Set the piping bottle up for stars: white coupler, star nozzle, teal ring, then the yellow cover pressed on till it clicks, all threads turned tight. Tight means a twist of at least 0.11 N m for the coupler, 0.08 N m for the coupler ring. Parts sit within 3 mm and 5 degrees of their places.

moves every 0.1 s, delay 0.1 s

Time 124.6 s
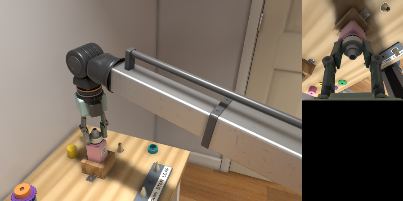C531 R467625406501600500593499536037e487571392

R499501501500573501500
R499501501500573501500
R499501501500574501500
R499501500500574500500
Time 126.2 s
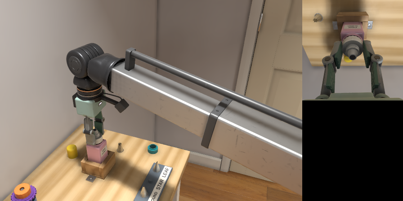C531 R466625406500600500466500406037e487571392

hold
hold
R500499500500497500500
R500500500500484500500
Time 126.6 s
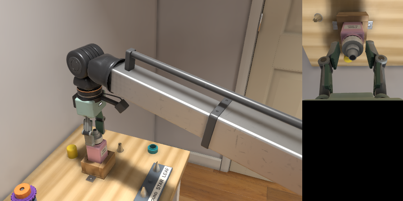C531 R466625406500600500466500406047e487571392

R500500500500467500500
R500500500500449500500
R500500500500436500500
R500500500500430500500
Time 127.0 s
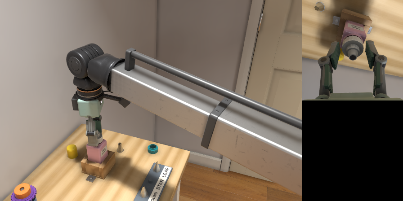C531 R466625406500600500505500400047e487571392

R500500500500427500500
R500500500500426500500
R500500500500426500500
R500500500500426500500
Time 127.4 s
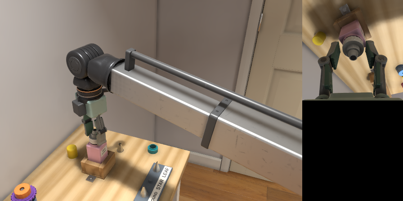C531 R466625406500600500569500428047e487571392

R500500500500426500500
R500500500500426500500
R500500500500426500500
R500500500500426500500
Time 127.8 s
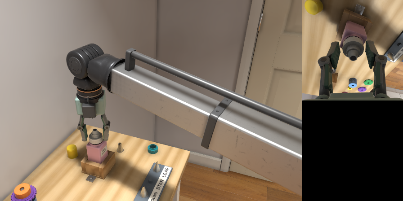C531 R466625406500600500599500514047e487571392

R500500500500425500500
R500500500500425500500
R500500500500426500500
R500500500500426500500
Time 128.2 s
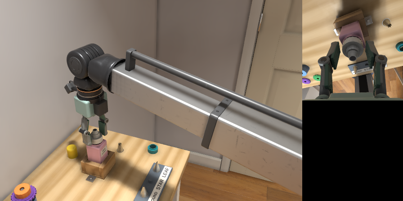C531 R466625406500600500555500584047e487571392

R500500500500426500500
R500500500500426500500
R500500500500426500500
R500500500500426500500
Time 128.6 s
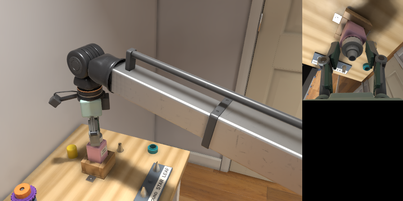C531 R466625406500600500474500597047e487571392

R500500500500426500500
R500500500500426500500
R500500500500425500500
R500500500501425500500
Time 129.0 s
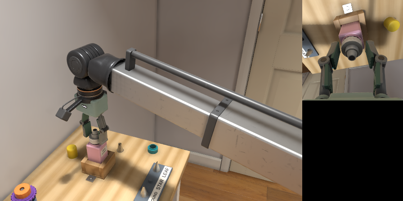C531 R466625406500600500411500545047e487571392

R500500500501429500500
R500500500500445500500
R500500500500463500485
R500500500500481500500
